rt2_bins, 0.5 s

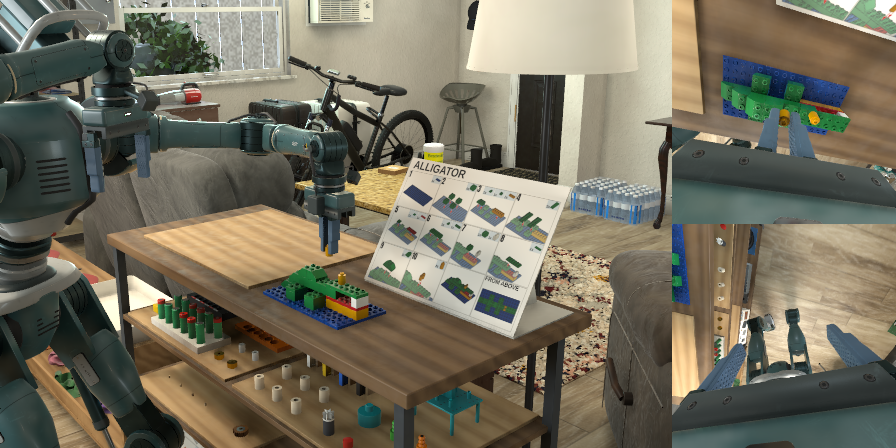R 331 -120 327, 0 0 -100, 0 -100 0, 110. L 548 248 121, -1 0 -100, 89 -46 -1, 14. Base. Camera 1149 -1120 590, -38 88 -27, 92 39 -1

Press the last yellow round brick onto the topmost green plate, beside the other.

0 128 128 128 128 128 128 0 154 87 117 128 129 126 255 128 128 128
